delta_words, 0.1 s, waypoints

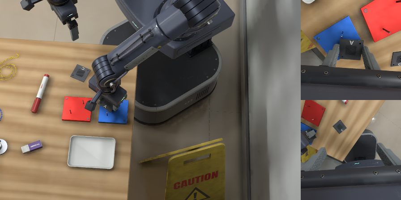R -204 1247 779, 0 100 0, -55 0 84, 110. L -80 1453 616, -2 100 2, -80 -3 60, 50. Camera 1491, 3 92 39, 100 -4 0

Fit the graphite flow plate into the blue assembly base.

R away 1 tipaway 0 L right 1 up 24 tipaway 0 close 4
